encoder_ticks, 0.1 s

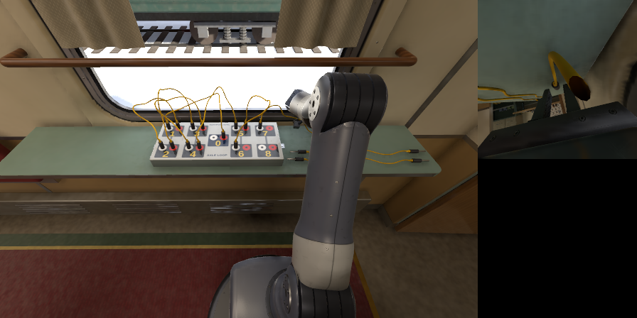R joints 5 45 73 -60 71 -70, 579 -226 25, 0 -82 -58, 100 1 0, 26. Torso joints 299. Base. Head 0 50. Camera 19 153 521, 65 0 -76, 0 -100 0
2103,2555,2876,1369,2853,1254,26,299,0,0,2048,2048,2612

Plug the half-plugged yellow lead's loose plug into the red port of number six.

2108,2563,2881,1362,2841,1264,26,299,0,0,2048,2048,2612
